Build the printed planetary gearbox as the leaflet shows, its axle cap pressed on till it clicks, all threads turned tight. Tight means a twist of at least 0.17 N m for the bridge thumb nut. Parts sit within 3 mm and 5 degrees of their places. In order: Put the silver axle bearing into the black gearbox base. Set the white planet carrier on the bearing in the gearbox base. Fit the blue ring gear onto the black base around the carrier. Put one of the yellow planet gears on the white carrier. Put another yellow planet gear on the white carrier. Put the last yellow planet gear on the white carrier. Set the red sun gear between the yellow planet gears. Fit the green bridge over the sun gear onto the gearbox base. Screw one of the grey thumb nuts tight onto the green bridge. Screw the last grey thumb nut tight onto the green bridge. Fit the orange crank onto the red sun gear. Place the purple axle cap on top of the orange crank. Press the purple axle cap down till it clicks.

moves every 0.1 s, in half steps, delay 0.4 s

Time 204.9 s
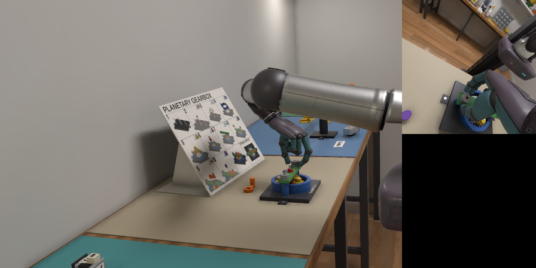C512 R561600610500600500591500458029t515525624i524568625m507569625r490540565l478540558e537536529

R503498499501342498500l501499501
R503498499501348498500
R503500497503360499500
R505500498503374499500
R503498499503394499500
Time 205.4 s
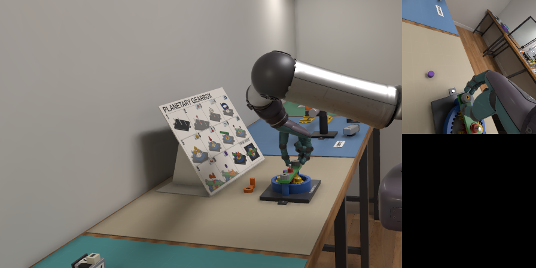C512 R561600609499600499582501557028t515525624i524568625m507569625r490540566l478540559e540519506

R500494500504416502500
R498494499504436502500
R500496500502446501500
R500496500502452501500
R502496501500454500500
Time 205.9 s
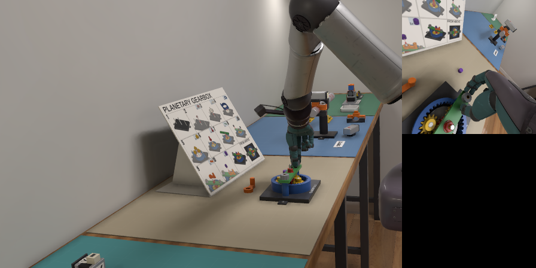C512 R561600609501600499507501600028t516525624i524568625m507569625r490540566l479539560e567487519

R502496501501454503500
R503496499499454502500
R502496501501454503500
R500496500499454502500
R500496500499454502500
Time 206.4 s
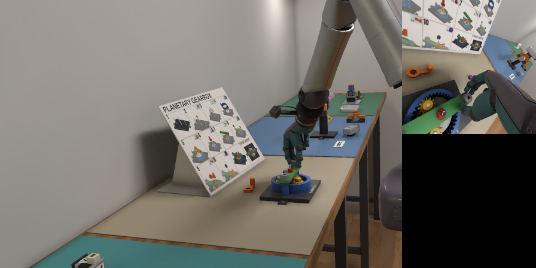C512 R561600609501600500470501595028t515525624i524568625m507569625r490540566l479539560e590478533

R501496498499454502500
R503496499501454503500e604522552
R502496501499450502500
R500498500499430502500
R498498499499408502500
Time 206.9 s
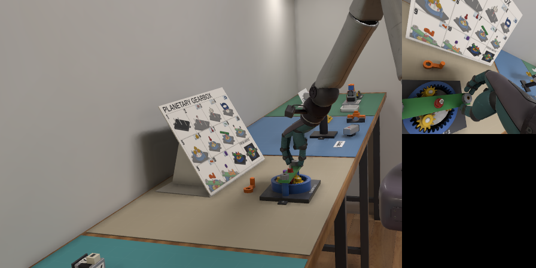C512 R561600609501600500441501581028t515525624i524568625m507569625r490540566l479539560e613478546

R500498500499386502500
R502496501501368503500
R504496502499354502500
R504498502499346502500
R504500500500344500500
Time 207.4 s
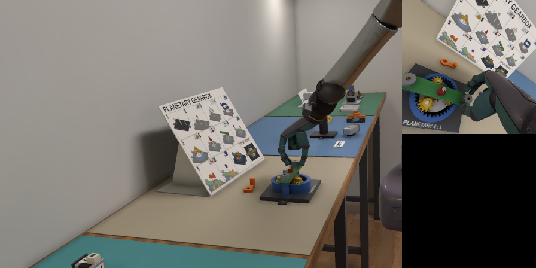C512 R560600609501600500411501546028t515525624i524568625m507569625r490540566l479539560e635488559

R503502497498342499500
R503502497499342497500
R502502496499342497500
R501502498499344497500
R500502496497344497500
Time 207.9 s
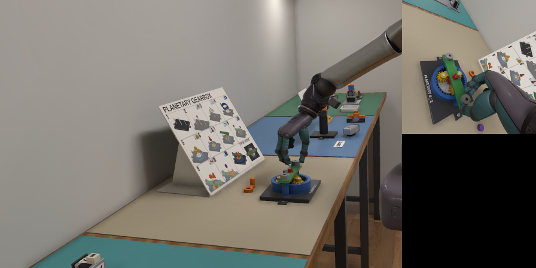C512 R561599610500600501414501449028t515525624i524568625m507569625r490540566l479539560e643511578

R500500496498364495500
R498500495500410496500
R499498497500454496500
hold
hold
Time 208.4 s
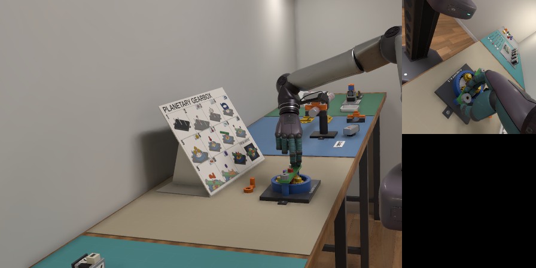C512 R561599610499600500504501400028t515525624i524568625m507569625r490540566l479539560e623522588

R499500497
hold
hold
Rt500505500i500495500m500495500
hold
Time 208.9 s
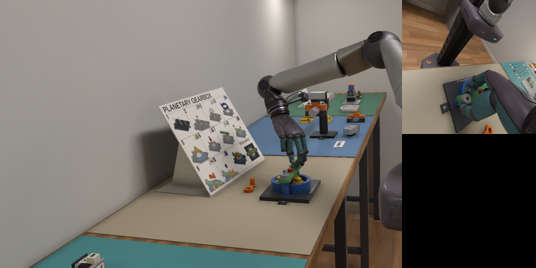C512 R561599610500600500533500406028t515525624i524568625m507569625r490540566l479539560e618523589

Rt500505500i500495500m500495500
Rt500499500i500495500m500495500
Ri500495500m500495500
Rt500502500i500499500m500499500
Rt500508499i500498499m499499499l500500499
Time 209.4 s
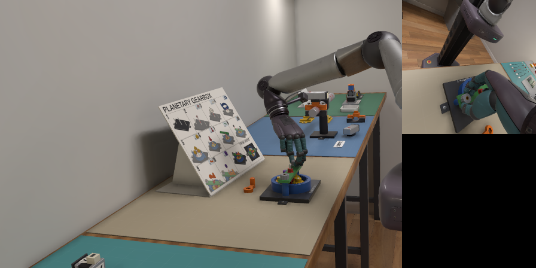C512 R561599610501600500533500406020t515529625i524564626m507564625r490540566l479539560e618523589

Rt501512497i499496498m499497498r500500497l500500497
Rt501513496i499494498m499495497l501500497
Rr500500497
R502498496502522501500t501512497i499493498m500494498r500500497l501501497
R502498496502568501500
R502498496502614501500r500500497l500500498
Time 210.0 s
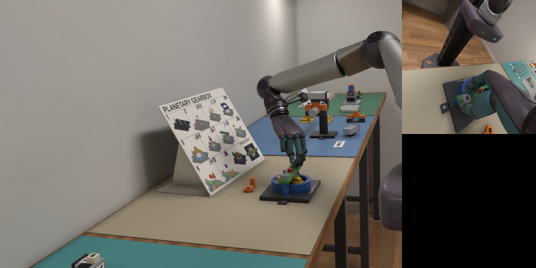C512 R561600610501600500533500406017t515530625i524562626m506562625r490540564l479539558e618523589

R501498498501642503500r500501497l500500498e604470475
R501498498499654502500
R501498498499656502500
R501498498499658502500r500501498l500501498
R501498498501658503500
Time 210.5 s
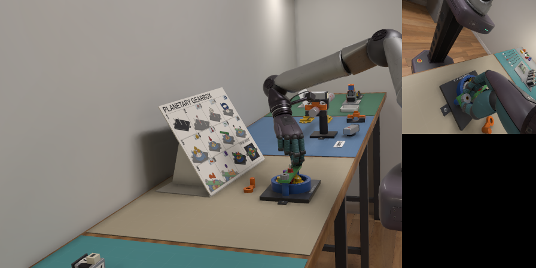C512 R561600610501600501496501400017t514530624i524561625m506561625r490540560l479539554e627520587

R502498496501658503500
R502498496501658503500r500501499l500501499
R502498496501652503500
R502500496502642501500
R502500496502628501500t504513496r499501499
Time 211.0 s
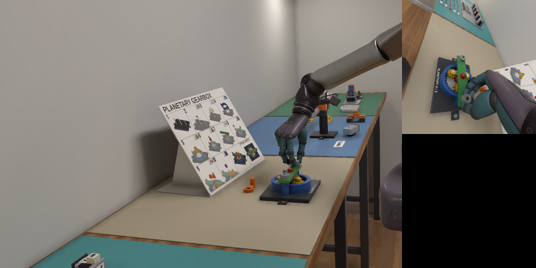C512 R561600610501600500410501456017t514529625i524561625m506561625r490541557l478541552e644505573

R502500496502606501500
R502498496502580501500
R502498496502560501500
R500498496503550499500
R500498496501546498500
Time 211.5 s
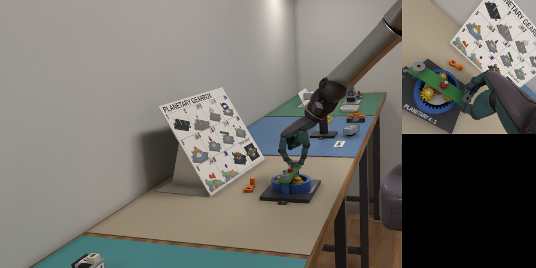C512 R561600610501600499415501552016t513530624i524561625m506562625r490543556l478541551e629484555

R500500496501546498500
R500500496501546498500
R500500496501546498500
R500500496500546500500
R500500496500544500500
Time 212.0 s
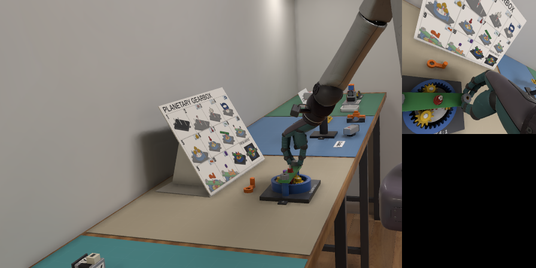C512 R561600610500600500444500583016t515530624i524562625m506562625r490543556l478542551e608478543

R500500496500544500500
R499500497501544498500e374538421
R499498497501544498500
R499500497499552497500i498492498e371566413
R499500497499572497500e348604395
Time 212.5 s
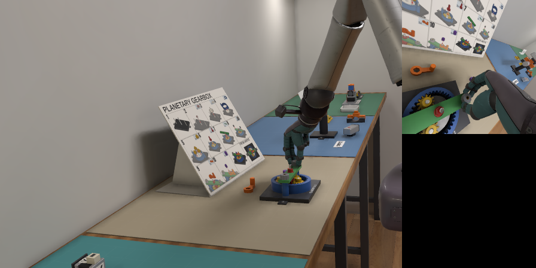C512 R561600610499600500473500596016t515530624i524562625m506562625r490543556l478542551e585479530

R499500497499594497500
R499498497501616498500
R499498497501634498500
R499498497501646498500
R499498497501654498500
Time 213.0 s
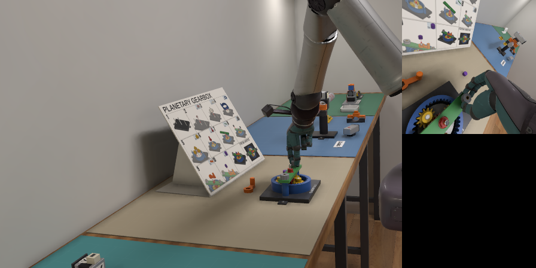C512 R561600610499600499512501599016t515530624i524562626m506562625r490543556l478542551e558494512

R499498497499656497500
R499500497498658499500
R501500498498656499500
R501500498497656501500e515546650
R501498498496626500500t504512497
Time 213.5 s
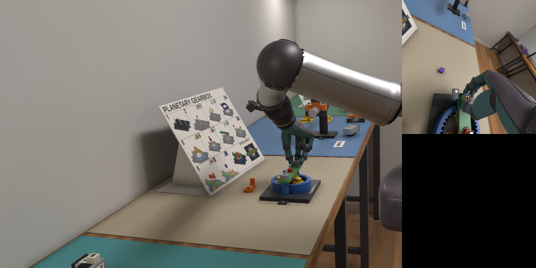C512 R561600610499600501588501548017t515530624i524562626m506562625r490543556l478542551e536529509

R501498498496580500500
hold
hold
hold
hold
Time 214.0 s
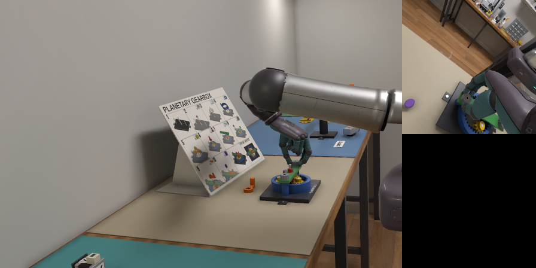C512 R561600610500600502587501451017t515530624i524562626m506562625r490543556l478542551e537538533

Rt501509498i499494498m500496498
Rt500502500i500498500m500499500
Rt500499500i500501500m500501500
Rt500497500i500503500m500504500
Rt500495500i500506500m500506500r500500501
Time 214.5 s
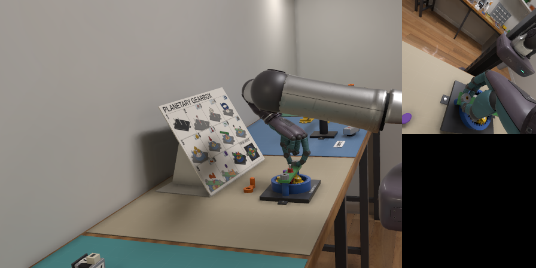C512 R561600609500600501582500443018t516529625i524563626m506562626r490543556l478542551e538538535

Rt499495500i500507500m500506500r500499502l500499501
Rt499499500i500504500m500503500r500498506l501498505
Ri500501500r500499504
R503500499500490500500r501497504
R503500499500448500500i500499499r501498504l501499503
R503500499500402500500
R501498498500364500500r500500502l500500502e479474372
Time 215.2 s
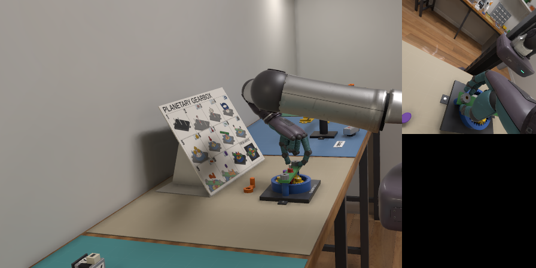C512 R561600609500600500582500443030t516524625i524570626m506568625r490541560l478540554e538538535

R501498498501348498500r499501501l500500502
R501496498501344498500r499501501
R503496499501342498500r500501501
R503498499501342498500
R503498499502346496500r500500501
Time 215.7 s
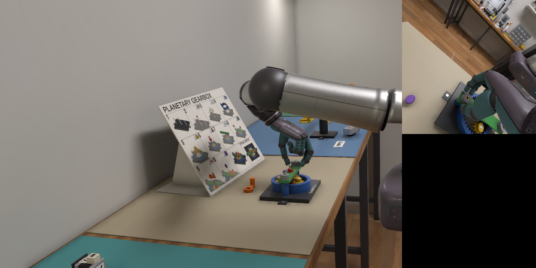C512 R561600609499600500600501491028t515525625i524568625m506568625r491539564l479539558e535534519

R503500499503358497500
R505500498503372499500
R504500500503388499500
R503498499504412502500
R501498498504432502500t497499500
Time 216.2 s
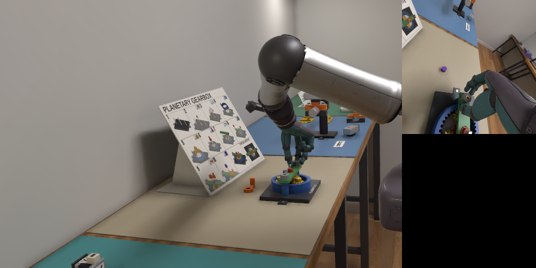C512 R561600609500600499555501583028t515525625i524569625m506568625r490540566l479539559e546508506

R501498498504446502500
R501498498502450501500t497498500
R503498499502452501500t497497500
R504498500500454500500t497497500
R504498500502454501500
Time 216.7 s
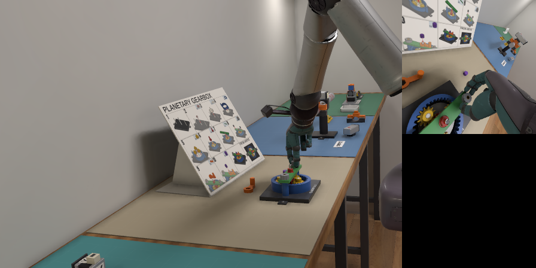C512 R561600609500600499491501600027t517527624i524569625m506568625r490540566l479539559e576483524

R502498501502454501500
R500496500501452503500
R500494500499454502500t501501500
R500494500499454502500
R499496497499454502500
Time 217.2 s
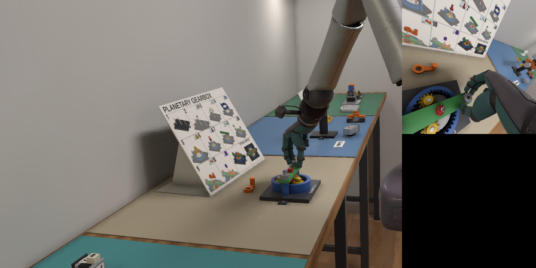C512 R561600609501600500460501591029t514524624i524569625m506569626r490540566l479539559e598478539

R499496497499452502500e600526550
R497498497499434502500m501498499
R495498496499412502500t501500500e624560570
R494498493499388502500
R493496490498368504500
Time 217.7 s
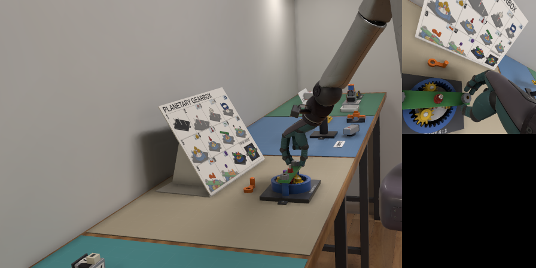C512 R561600610501600500433501574029t514525624i524569625m505569626r490540566l479539559e620480550

R491496485498354504500
R490496482497344503500m503502500
R503498499499344502500m501501500
R504502502498342499500m500501500
R503502499498342499500
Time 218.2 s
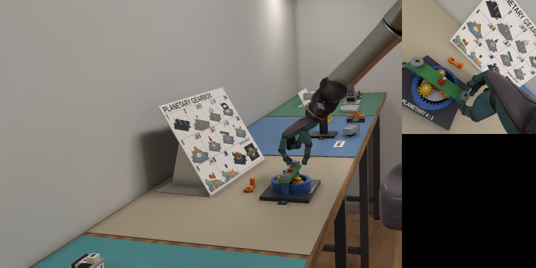C512 R561600610501600500401501516028t515525624i524569625m506567625r490540566l479539559e643496566

R502502496499342497500
R500502496497342497500
R498500495498342495500
R498500495498358495500
R498498495497400497500
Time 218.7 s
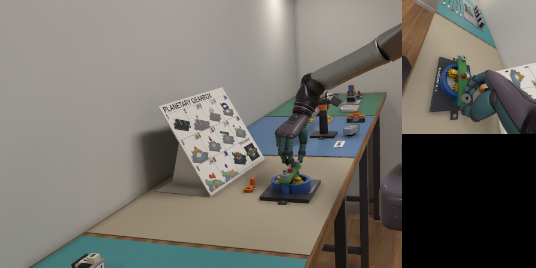C512 R561600610499600502439501420028t515525624i524569625m507568625r490540566l479539559e637516583

hold
R500500496499480497500
hold
hold
Rt500502500i500499500m500498500
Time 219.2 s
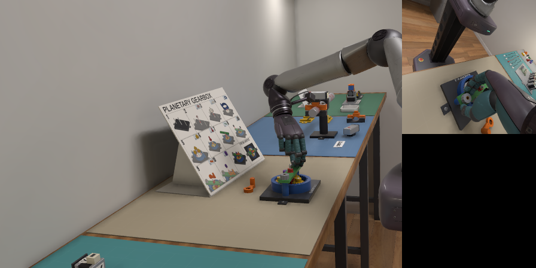C512 R561600610499600500528500404029t515525624i524569625m507568625r490540566l479539559e619522589

Rt500504500i500496500m500496500
Rt500504500m500496500
Rt500504500i500496500m500496500
Rt500499500i500496500m500496500
Ri500496500m500496500
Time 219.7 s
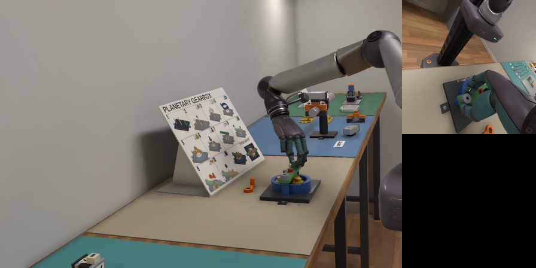C512 R561600610500600500533500405027t515526624i524568625m507567625r490540566l479539559e618522589

Ri500496500m499500500
R501498498t500504500i499500500m500499500
Rt500508499i499498499m500497499r500501498l500501499
Rt500510498i499497499r500500497l501500497
Rt500507498r500500497l501500497
R501498498500534500500t500508498i499495499m499495498r500500497l501500497
R501498498502582501500r500500497
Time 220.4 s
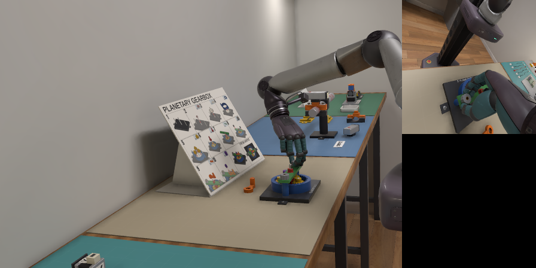C512 R561600610500600500533500405019t515529625i524563625m506562625r490540566l479539559e618522588

R501498498502624501500r500500497l500500498
R501498498501646503500t501508498r500500497l500500498
R499498497499654502500t501509497i500495498l500501498e610450456
R499498497499658502500t502511497i499494498m500495498r500501497l500501498
R499498497499658502500m500494498
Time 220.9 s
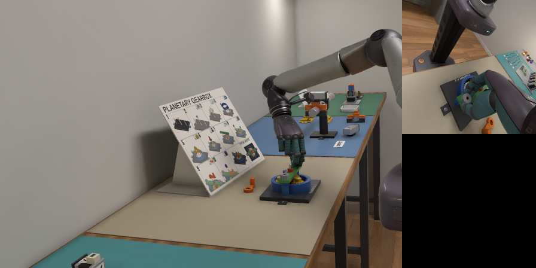C512 R561600610501600501500501400017t515529624i523562625m506562625r490540561l479539555e624520587

R501498498501658503500m500495498l500501498
R501498498501656503500t501512497r500501499
R501498498501656503500l500501499
R501498498501650503500
R502500496502640501500r499501499l500501500
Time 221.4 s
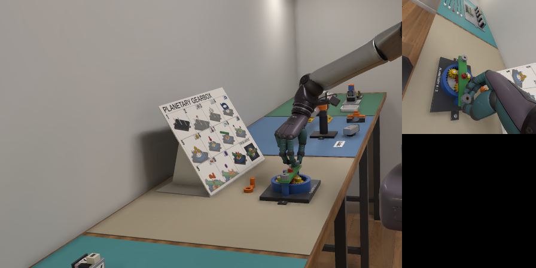C512 R561600610501600500412501453017t515529624i523561625m506561625r490541557l479540552e643507576

R502500496502624501500
R502498496503598499500
R501498498502574501500
R501498498503556499500t504511498m500494498r500501500
R501498498503548499500
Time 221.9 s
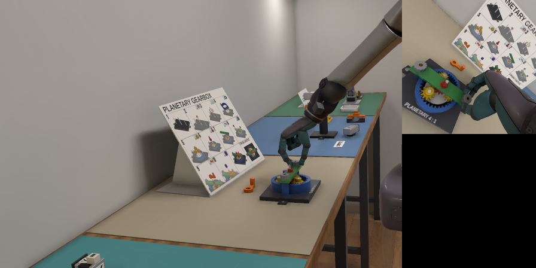C512 R561600609501600499413501550017t513530624i523561625m506562625r490542556l478542551e632486557

R499498497503546499500
R499498497500546500500
R499500497500544500500
R501500498500544500500
R501500498501544498500
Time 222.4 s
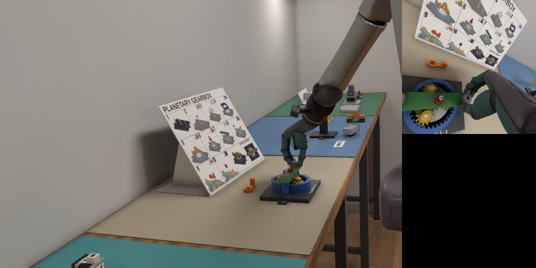C512 R561600610500600500444500583017t515530624i523562625m506562625r490543556l478542551e610478545

R499500497501546498500
R499500497501546498500
R499500497501544498500e374544419
R499500497501544498500
R501500498501560498500e364580407
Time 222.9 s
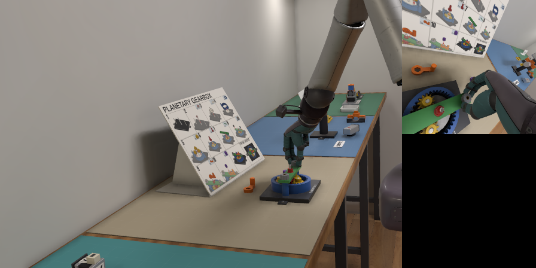C512 R561600610500600500472500596017t515530624i524562625m506562625r490543556l478542551e588479532

R501500498501582498500
R501500498501602498500
R499498497501620498500
R499498497501634498500
R499498497501646498500
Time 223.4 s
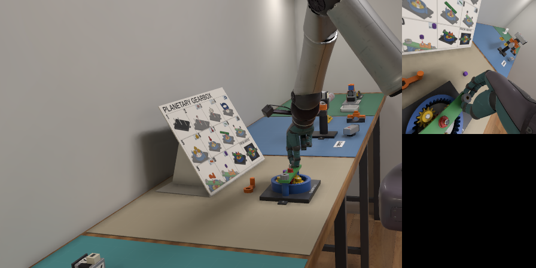C512 R561600610499600499511501599017t515530624i524562625m506562625r490543556l478542551e562491515

R499500497501652498500
R501500498499656497500
R501500498498658499500
R503500499498658499500
R503500499498652499500
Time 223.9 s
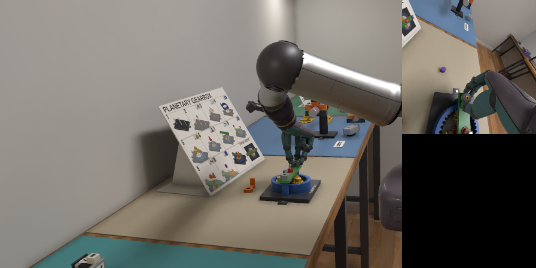C512 R561600609499600501585501552017t516531624i524563626m506562625r490543556l478542551e537527506

R503498499497612501500
R503498499497566501500
hold
hold
Rt500510497i499493498
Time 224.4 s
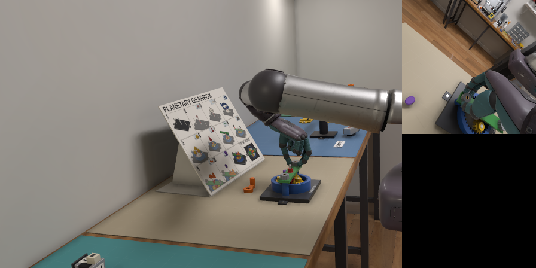C512 R561600610501600501588500453017t516531625i524563625m506562625r490543556l478542551e537537532

hold
Rt500506498i500496499m500497499
Rt500501500i499500500m500499500
Rt500498500i500502500m500502500
Rt500496500i500504500m500504500
Rt500495500i500505500m500506500r500499502l500499501
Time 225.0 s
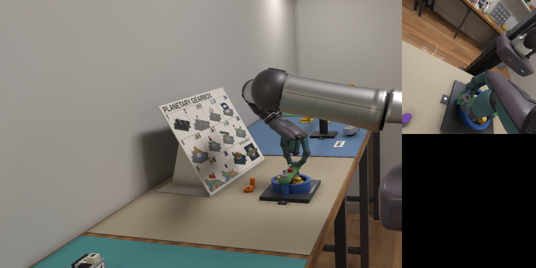C512 R561600610500600500582500443019t516529625i524563626m506562626r490543556l478542551e538537536

Rt499497500m500505500l501498503
R503500499r500498506l501498506
Rt499500500r500499504l500499504
R503500499500478500500
R503500499500434500500r500500502l500500502
R501498498500388500500
R501498498500360500500r500500502
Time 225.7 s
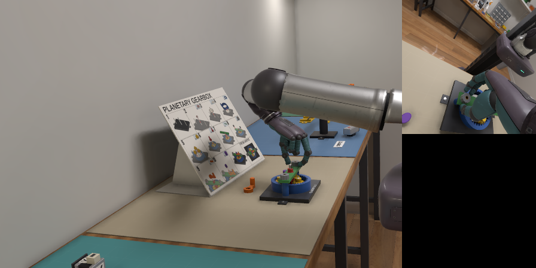C512 R561600609500600500582500443029t515525625i524569626m506568625r490541561l479540555e538537535

R501498498501348498500r500500502l501500501
R503498499501344498500r500500502l501500501e511434371
R503498499502344496500
R503498499501344498500r500499501l500499501
R503498499503348499500t500501500
